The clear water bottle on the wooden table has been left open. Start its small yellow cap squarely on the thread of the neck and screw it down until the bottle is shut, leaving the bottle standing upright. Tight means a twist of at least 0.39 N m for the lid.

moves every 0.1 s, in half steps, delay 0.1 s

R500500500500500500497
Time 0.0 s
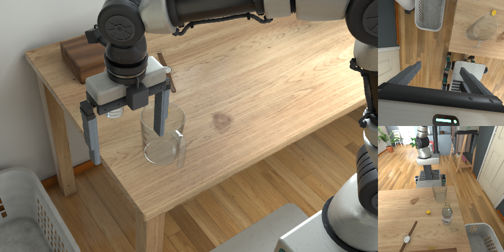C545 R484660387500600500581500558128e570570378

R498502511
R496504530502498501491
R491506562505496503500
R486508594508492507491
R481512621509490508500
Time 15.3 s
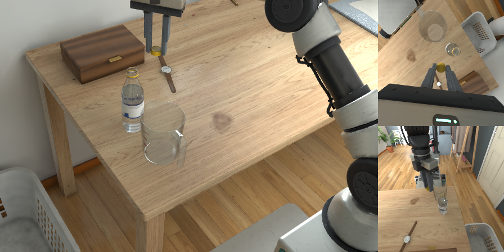C545 R491676487500600500401500515031e559605432

R442518453500464500500
R468522476499480502500
R483520490
R495516497
R498512499
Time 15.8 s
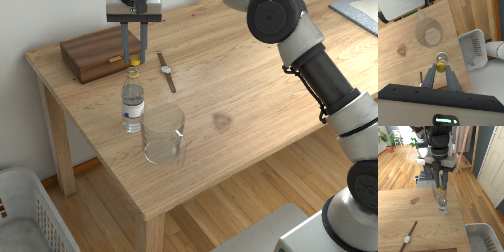C545 R479678478500600500401500488031e552609429

R500510500
hold
hold
hold
hold
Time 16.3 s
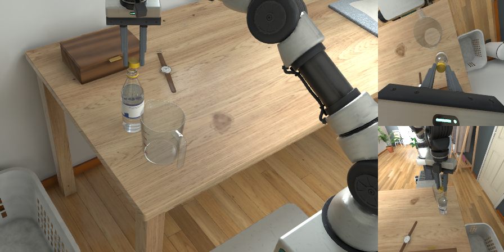C545 R479680478500600499401500488031e552609429

R500502500
R499504502
R496508502
R495512504
R493514503
R496514502
R497514501
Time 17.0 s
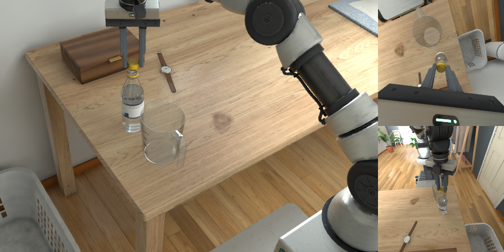C545 R478681479500600499401500488031e551611429

R500514500
R500516500
R500516500
R500514500
R500514500
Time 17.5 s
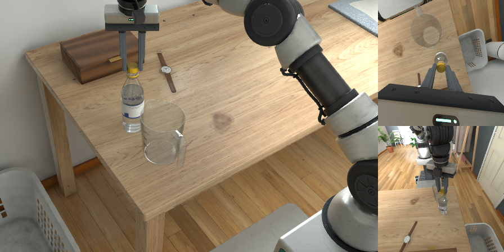C545 R478684479500600499401500488031e551611430

R500514500
R500516500
R500518500500500500500
R500500500
hold
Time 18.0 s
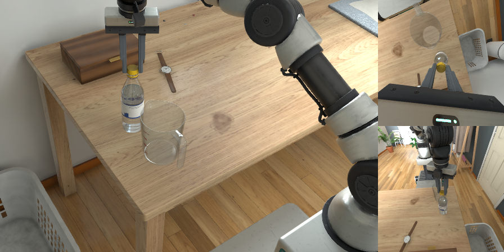C545 R478686479500600500401500488031e551611430

hold
hold
hold
hold
R500504500500508500500
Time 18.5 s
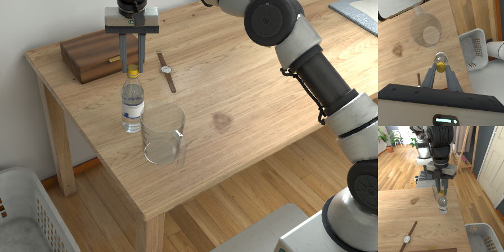C545 R478686479500600500401500488031e551611430

R500508500500522500500
R500514500500546500500
R500518500500576500500
R500520500500602500500
R500520500500616500500
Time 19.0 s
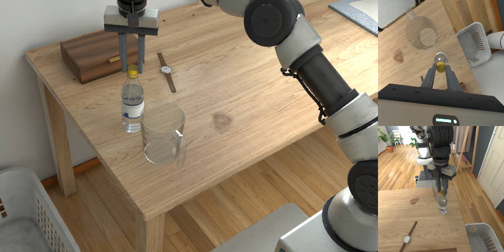C545 R478686479500600500400500509031e551611429

R500520500500622500500
R500520500500622500500
R501522503500624500500
R501522503500624500500
R499520502500624500500
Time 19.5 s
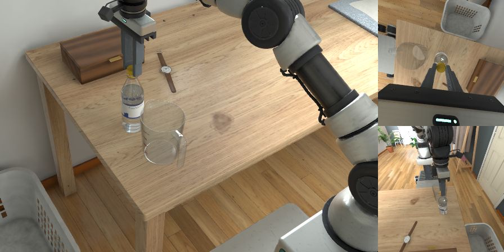C545 R478686478500600500440500580031e549610427

R501520503501624498500
R501520503501622498500
R501520503501622498500
R501520503501624498500
R502520501501624498500
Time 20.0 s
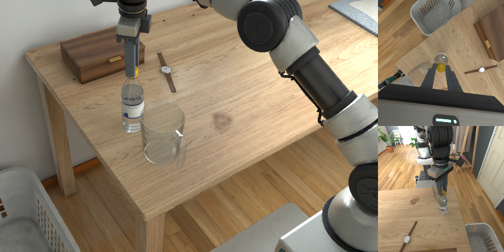C545 R478686478499600500521500598031e547609425

R502520501501624498500
R503520502501624498500
R503520502499624497500
R503522502499624497500
R503522502499622497500
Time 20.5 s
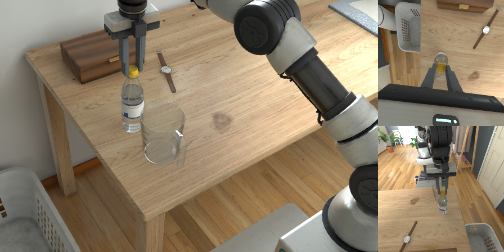C545 R478686478499600500588501547031e545609422

R503522502499622497500
R503522502499624497500
R503522502499624497500
R503522499499622497500
R504522500499610497500
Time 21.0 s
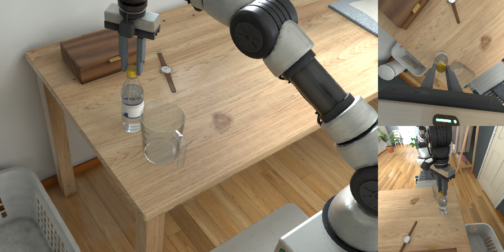C545 R478686479499600500593501463031e543609420

R504520500499576497500
hold
hold
R502520501
hold
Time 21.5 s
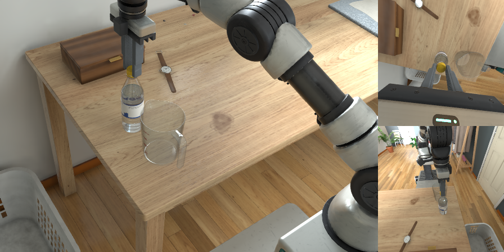C545 R478686479499600501564501423031e542609418

hold
R504520500498502499500
R504524500498508499500
R503530499498514499500
R503536499498520496500
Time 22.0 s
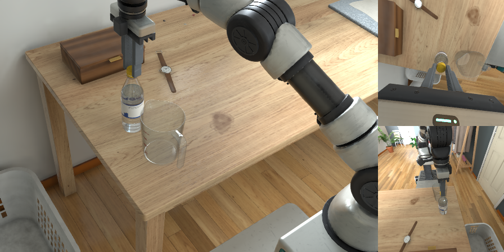C545 R478686479499600501563501422031e542609418

R503542499498524496500
R503546499498524496500
R503548499498524499500
R503550499497524498500
R504552500497524498500
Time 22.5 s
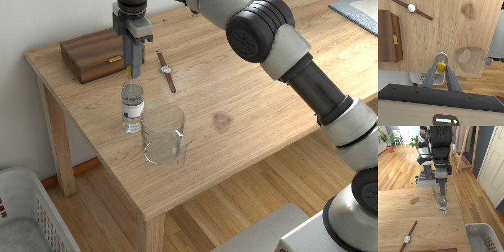C545 R478686479499600501551501414031e542609418

R504552500498522496500
R503552499498522496500
R503550499498520496500
R504550500498520496500
R504552500498520496500
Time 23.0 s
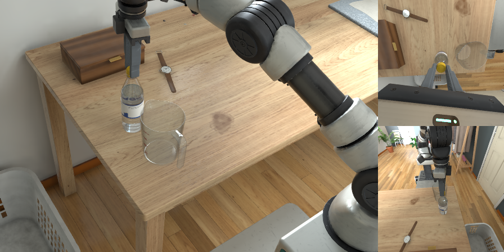C545 R478686479499600501538502407031e541609417

R504552500498522496500
R503552499498522496500
R504552498498522496500
R504552498498520496500
R504552498497520498500
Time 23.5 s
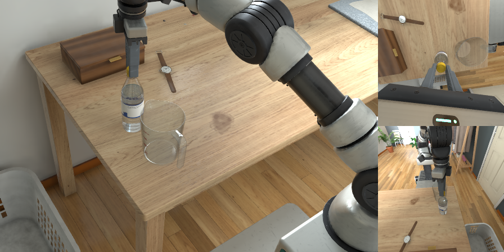C545 R478686479499600501527502404031e541609417

hold
hold
R502552497496506495500
hold
hold
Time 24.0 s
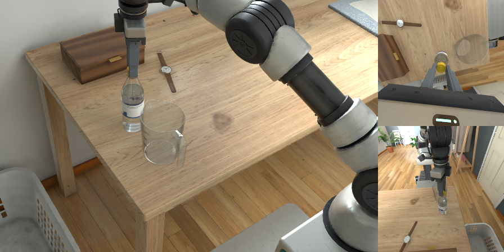C545 R478686479498600502520502402031e541609416

hold
hold
R502554497498508496500
R502554497498510496500
R502554497498512496500
R502554497495514497500
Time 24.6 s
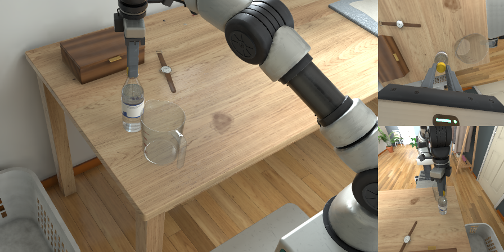C545 R478687479498600502517502401031e541609416

R502554497495514497500
R502554497495514497500
hold
hold
hold
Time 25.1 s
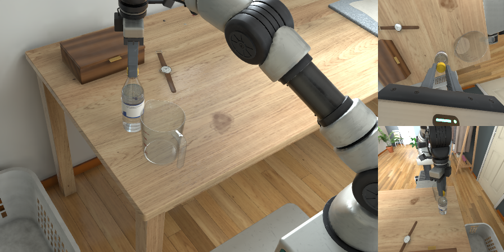C545 R478687479498600501511502401031e541609416

R502544497
R502532497
R501522498
R501512498
R501508498
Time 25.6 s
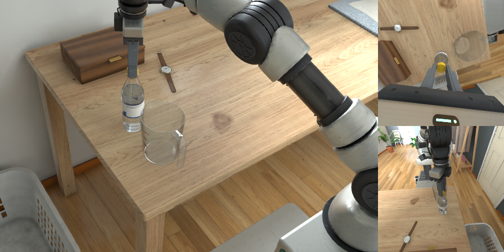C545 R478687479499600501510501400031e541609416

R501504498498502496521
hold
R501498498498500499521
R501486498
R501472498500500500509
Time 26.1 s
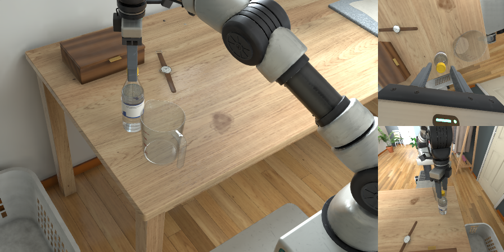C545 R478687479500600500509500400062e540610417

R503448495
R511426490500500500506
R519412484
R526410476
R530422474
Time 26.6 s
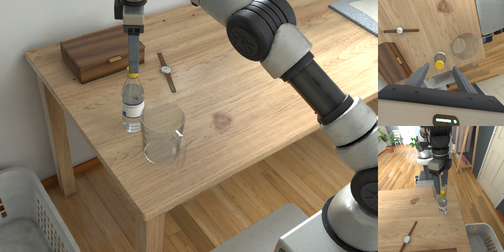C545 R480676477500600500509500400077e542606416

R530438474
R524458479
R515476486
hold
R504496498
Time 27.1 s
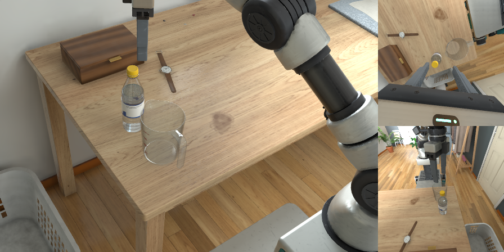C545 R485664473500600500509500400077e547596411

hold
hold
hold
hold
hold
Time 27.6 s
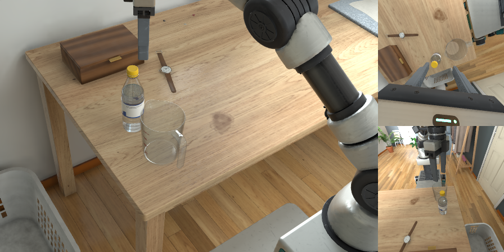C545 R485663472500600500509500400077e547596410

hold
hold
hold
hold
hold
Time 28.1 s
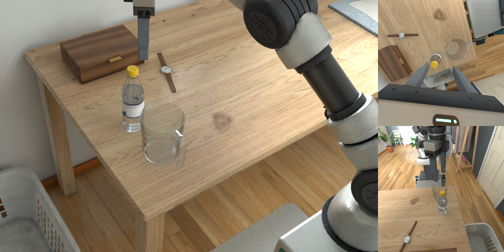C545 R485663473500600500509500400077e547596410

done
